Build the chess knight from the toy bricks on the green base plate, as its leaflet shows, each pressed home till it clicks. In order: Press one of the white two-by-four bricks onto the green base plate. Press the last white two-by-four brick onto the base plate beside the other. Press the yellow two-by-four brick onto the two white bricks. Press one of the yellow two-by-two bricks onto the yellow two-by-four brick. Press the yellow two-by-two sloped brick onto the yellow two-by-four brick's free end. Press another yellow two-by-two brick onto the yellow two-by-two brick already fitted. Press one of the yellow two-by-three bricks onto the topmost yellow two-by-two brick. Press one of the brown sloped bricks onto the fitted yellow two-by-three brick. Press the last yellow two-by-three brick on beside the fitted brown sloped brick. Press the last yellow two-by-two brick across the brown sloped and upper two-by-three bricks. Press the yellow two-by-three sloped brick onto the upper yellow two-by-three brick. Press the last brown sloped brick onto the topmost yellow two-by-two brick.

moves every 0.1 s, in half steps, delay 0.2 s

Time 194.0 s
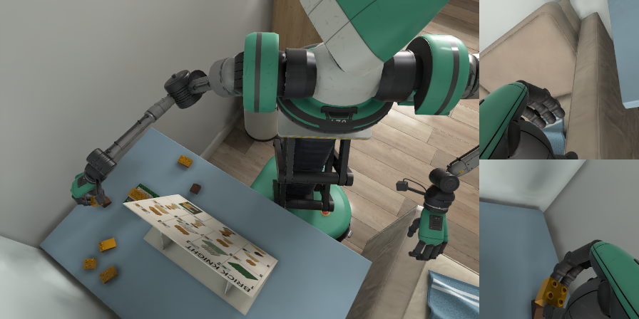C563 R372740340500600500407500464026t515525624i523566626m506566625r490542557l478541551e448689417 L619741299497599483515517597045t515483624i521423625m504422625r488422622l473420609e684652371

R559490508500436500500
R580490509498454499500
R596496511498476499500
R600502510
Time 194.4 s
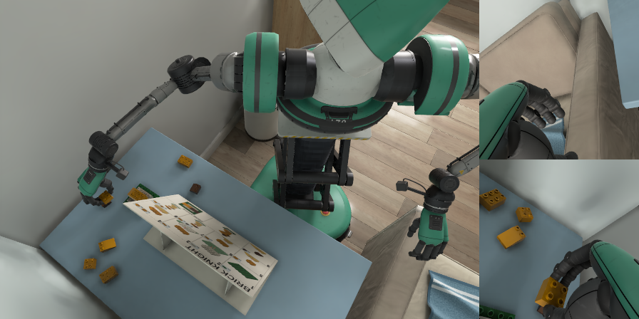C563 R383738342500600501437500423026t515525624i523566626m506566625r490543556l478542551e452687427 L619741299497599483515517597045t515483624i521423625m504422625r488422622l473420609e684652371

R581510512501498498500
R552516510e527500525
R523514506
hold
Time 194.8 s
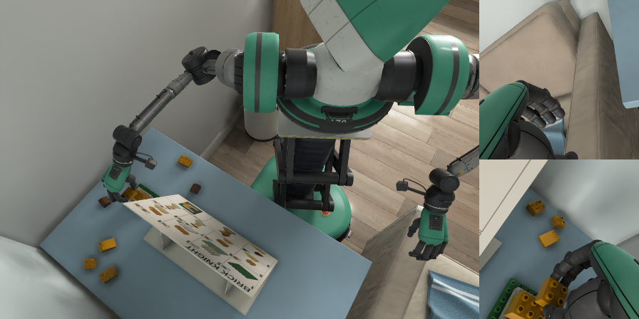C563 R401738345499600500442500418026t515525624i523566626m506566625r490543556l478542551e462688435 L619741299497599483515517597045t515483624i521423625m504422625r488422622l473420609e684652371

R500500500
hold
R500500500
R500506500499498496500
R498514499
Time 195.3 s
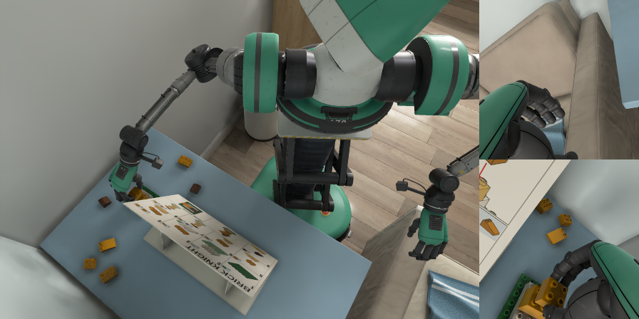C563 R403740345500600500442500418026t515525624i523566626m506566625r490543556l478542551e462688436 L619741299497599483515517597045t515483624i521423625m504422625r488422622l473420609e684652371

R498516499499498496500
R500516500
R500514500500500500500
R500510500
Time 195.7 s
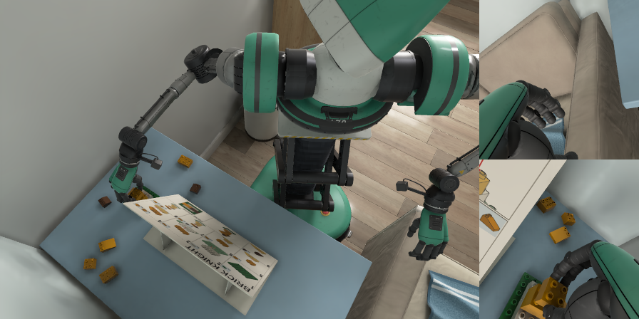C563 R402742345503600500443502418026t515525624i523566626m506566625r490543556l478542551e461688435 L619741299497599483515517597045t515483624i521423625m504422625r488422622l473420609e684652371

R500508500
R500510500
R502512501
R502516501
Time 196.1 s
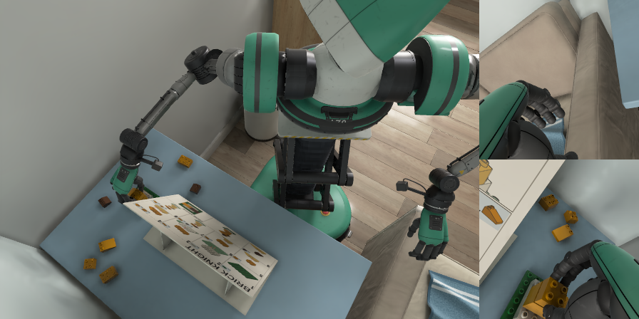C563 R402744345503600500443501418026t515525624i523566626m506566625r490543556l478542551e462689434 L619741299497599483515517597045t515483624i521423625m504422625r488422622l473420609e684652371

R499520502
R499522502
hold
hold
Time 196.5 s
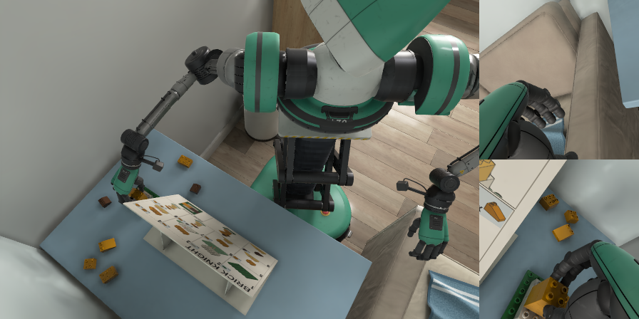C563 R402745345502600499443501418026t515525624i523565625m506566624r490543556l478542551e462689434 L619741299497599483515517597045t515483624i521423625m504422625r488422622l473420609e684652371

R500508500t501516496i499492498m500494498
R500500500500500500500t500499500i500499500m500499500
R500500500i500501500m500501500
R500500500t500499500i500502500m500501500
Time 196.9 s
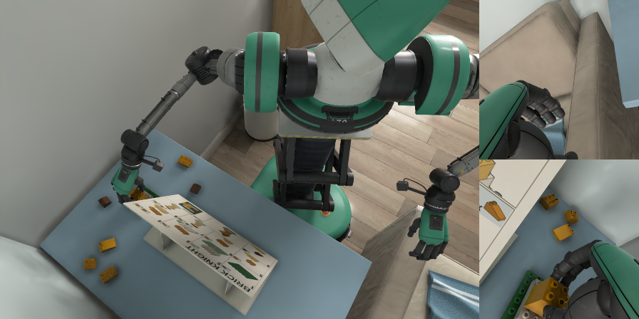C563 R402745345502600500443501418027t515524624i523566625m506566624r490543556l478542551e462689434 L619741299497599483515517597045t515483624i521423625m504422625r488422622l473420609e684652371

Rt500499500i500502500m500502500
Rt500498500i500503500m500503500
Rt500493500i500509500m500509500r500500503l500499503
R500496500t500494500r500499504
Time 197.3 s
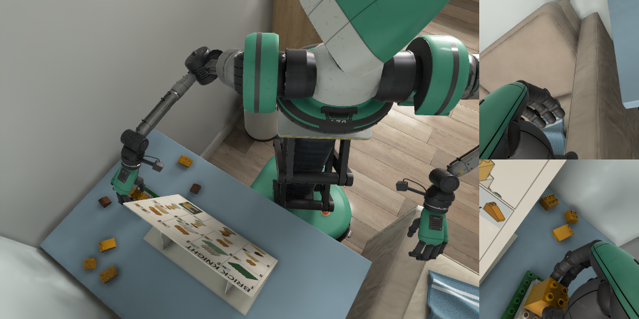C563 R402745345502600500443501418031t514522624i523568626m506568625r490543556l478542551e462689434 L619741299497599483515517597045t515483624i521423625m504422625r488422622l473420609e684652371

R500476500t501496500r500498507l501498506
R504456506t501500500i500501500m500501501l500499503
R526448533t501500500i500501500m500501501r500501503e534496529
R550458567500496500500r500500502l500500502e577510545
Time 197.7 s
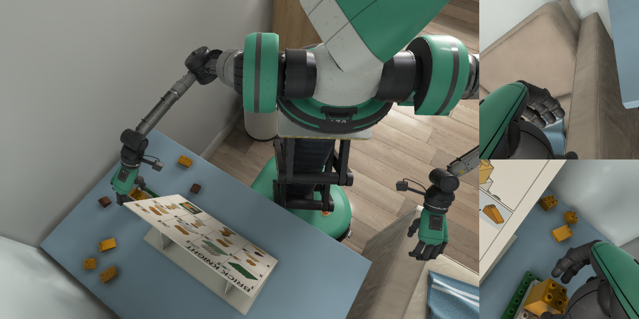C563 R403742345502600499443501418045t515516624i523576626m506576625r490541562l478540555e462688435 L619741299497599483515517597045t515483624i521423625m504422625r488422622l473420609e684652371

R568484590500494500500m500501500r500500502e613520547
R575510599502492501500e625506549
R583526595502492501500r500499501l501500502
R587536589502490501500r500499501
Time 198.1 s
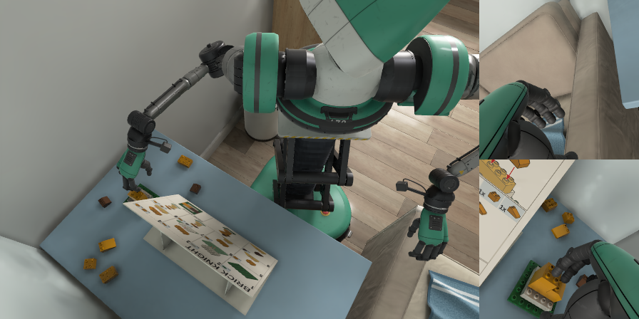C563 R413736359501600499446500416046t515516624i523577626m506577626r490541565l478539558e483690445 L619741299497599483515517597045t515483624i521423625m504422625r488422622l473420609e684652371

R586546575502492501500e604452535
R580552562500492500500e572428536
R559544549e543434528
R536530536501498498500e533470510
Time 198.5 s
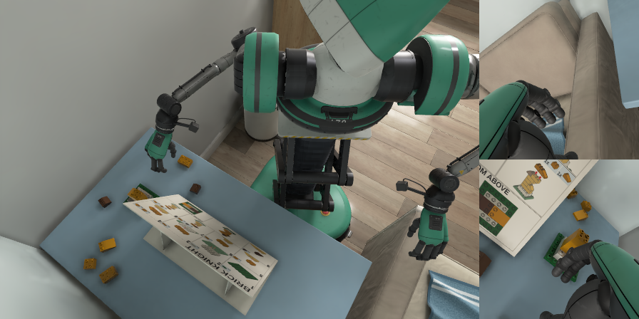C563 R431744376500600500451500413046t515516624i523577626m506577626r490540566l479539559e505680454 L619741299497599483515517597045t515483624i521423625m504422625r488422622l473420609e684652371

R517516519
hold
R502500501
hold
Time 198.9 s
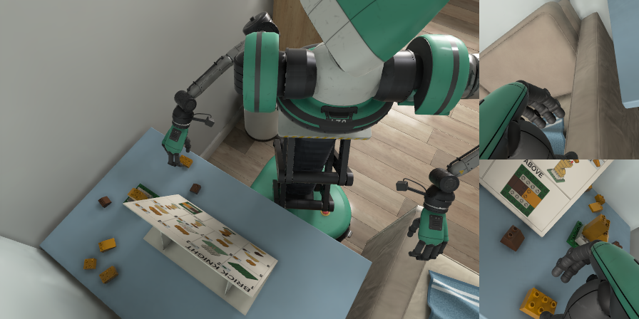C563 R438749383500600500452500412046t515516624i523577626m506577626r490540566l479539559e510676455 L619741299497599483515517597045t515483624i521423625m504422625r488422622l473420609e684652371

R500504500
R501526503e491500501
R501548504t500503500i500497500m500497500e484500503
R501554504t500509500i500491500m500491500e478500503
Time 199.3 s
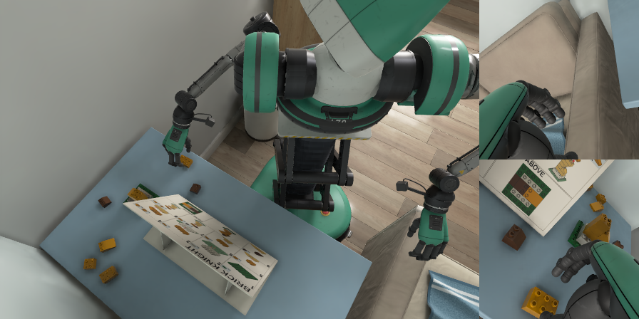C563 R439751383500600500452500412046t515516624i523577626m506577626r490540566l479539559e509676455 L619741299497599483515517597045t515483624i521423625m504422625r488422622l473420609e684652371

R499548502t500512500i500487500m500488500e478504501
R500528500t500512500i500489500m500488500e487504500
Rt500504500i500497500m500494500e497500501
Rt500506498i500496498m500498498
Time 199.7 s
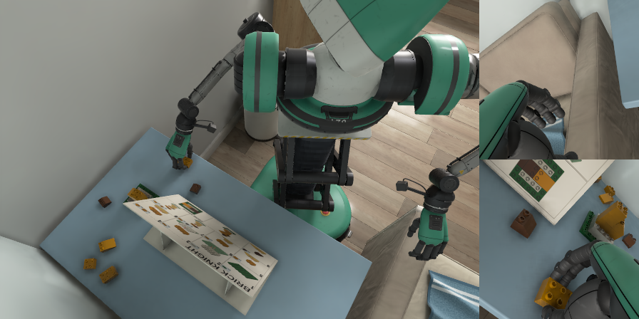C563 R438761383500600500452500412028t515524625i524567626m506567626r490540566l479539559e505676455 L619741299497599483515517597045t515483624i521423625m504422625r488422622l473420609e684652370

Rt501518494i499491497m500493496r500501498l500500498
Rt503529490i498486495m500488494r500500497
R500500500t503530489i498485495m499487494l501500497
R500496500i498484495m499486494r500500497
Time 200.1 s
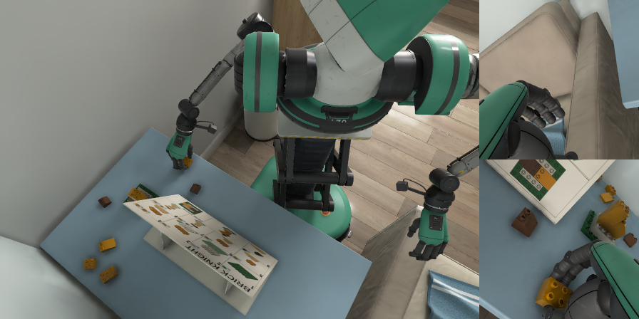C563 R439761384500600500452500412026t515525624i524566625m507567625r490540564l479539558e505676455 L619741299497599483515517597045t515483624i521423625m504422625r488422622l473420609e684652370

R500476500m499486495r500500497l501501498e515498501
R495450496l500500498e520500499
R473430473500504500500r500500497l500500498e485498501
R450422444e454524492
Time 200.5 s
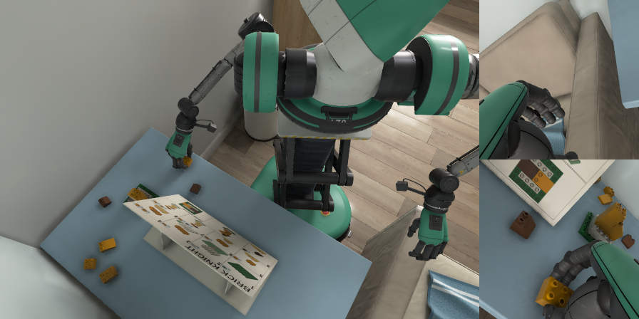C563 R438756383500600500452500412026t515526624i524566625m506567625r490540561l479540555e507676455 L619741299497599483515517597045t515483624i521423625m504422625r488422622l473420609e684652371

R431432425502506501500r500501497l500501498e430554475
R420444414502508501500
R415450410502510501500
R418454409499510502500t504529490r500501498l500501498e392550440
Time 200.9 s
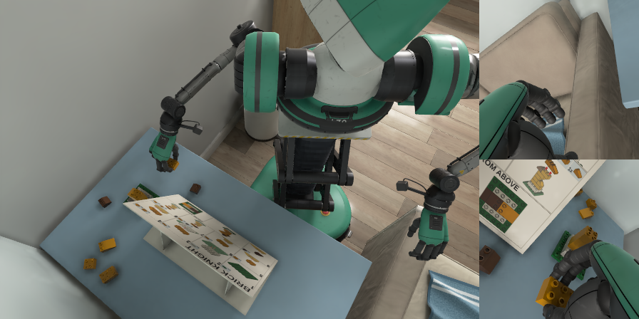C563 R425742369501600501448501414026t515526624i524566625m506567625r490541558l479541553e493684451 L619741299497599483515517597045t515483624i521423625m504422625r488422622l473420609e684652370

R419460412499508502500e398542434
R425470418501506503500
R442490437501504503500r499502499
R462508459
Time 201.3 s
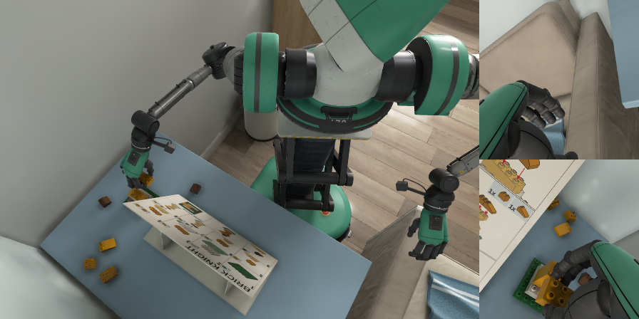C563 R408734350500600502443502418026t516526624i524566625m506567625r490542556l478541551e470692438 L619741299497599483515517597045t515483624i521423625m504422625r488422622l473420609e684652371

R483510481
R496504494
hold
hold
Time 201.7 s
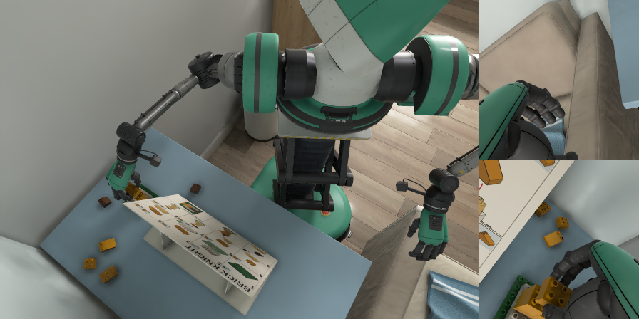C563 R403735345500600502443502418026t516526624i524566625m506567625r490543556l478542551e464693433 L619741299497599483515517597045t515483624i521423625m504422625r488422622l473420609e684652371

R499508502498500499500
R499516502498498499500
R499518502
R500516500
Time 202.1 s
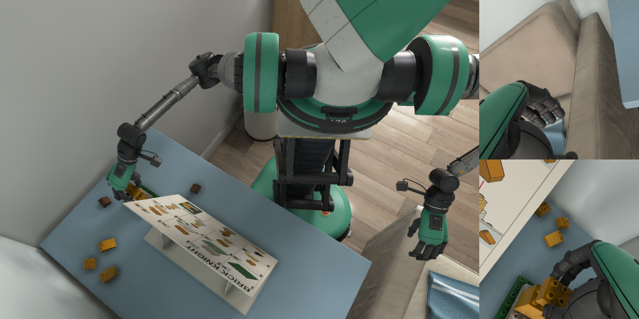C563 R403737345500600501443501418026t516526624i524566625m506567625r490543556l478542551e464693433 L619741299497599483515517597045t515483624i521423625m504422625r488422622l473420609e684652371

R500514500
R500510500
R500510500
R500510500
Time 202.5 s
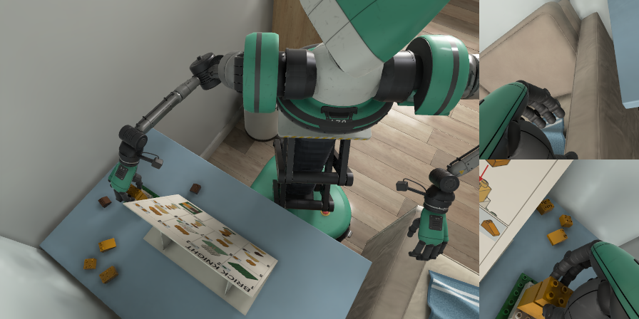C563 R403740345500600501444501417026t516526624i524566625m506567625r490543556l478542551e465694433 L619741299497599483515517597045t515483624i521423625m504422625r488422622l473420609e684652371

R501512503
R499516502
R499520502
R499522502
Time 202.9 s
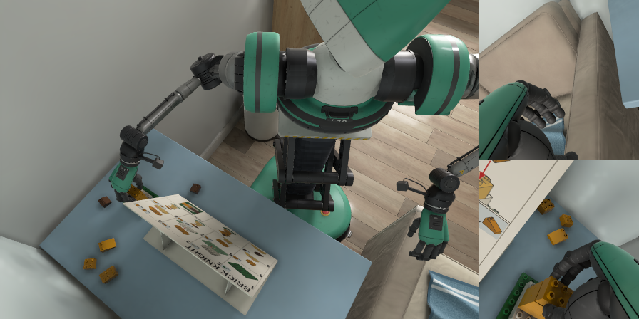C563 R403740345499600501444500417026t516526624i524566625m506567625r490543556l478542551e465694432 L619741299497599483515517597045t515483624i521423625m504422625r488422622l473420609e684652371

hold
hold
hold
R499508502501500498500t503523493i498488497m500490496
R500500500500500500500t501508498i499496499m500496499
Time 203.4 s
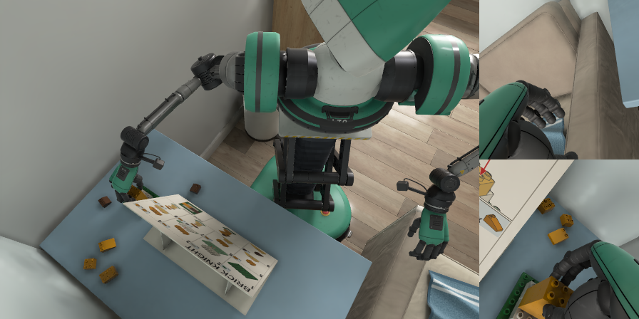C563 R403741345499600500444500417026t516526624i524566625m506566625r490543556l478542551e465695432 L619741299497599483515517597045t515483624i521423625m504422625r488422622l473420609e684652371

R500500500t500499500i500501500m500501500
Rt500499500
Rt500499500i500502500m500502500
Rt500499500i500502500m500502500
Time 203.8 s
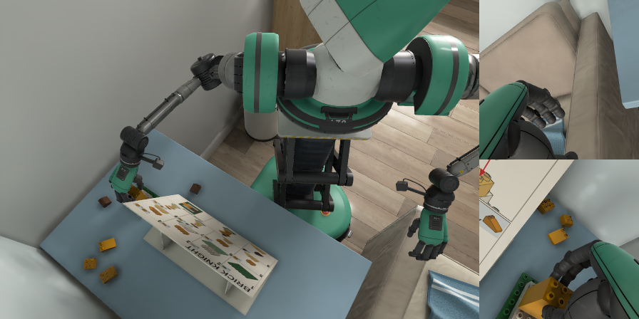C563 R402741345499600500444500417030t516523624i524568625m506568625r490543556l478542551e466694433 L619741299497599483515517597045t515483624i521423625m504422625r488422622l473420609e684652371

Rt500495500i500506500m500506500r500499501l500499501
R500496500t500492500i500508500m500508500r500499502
R500474500t500494500r500498506l501498505
R502450501500496500500t500499500i500502500m500501500r500499504l501499504
R509430503502468501500t500499500i500501500m500501500r500499507
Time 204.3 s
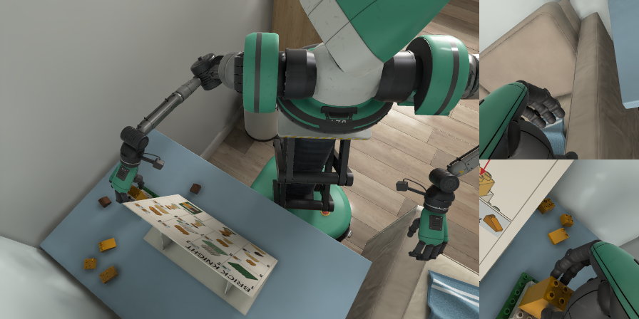C563 R403740345499600500444500417042t515518624i524575625m507575625r490542557l478541552e465694433 L619741299497599483515517597045t515483624i521423625m504422625r488422622l473420609e684652371

R520422505503438499500m500501500l500500502
R535436508505420498500r500499504
R549456511505414498500r500500502l500500502
R557474512507410498500
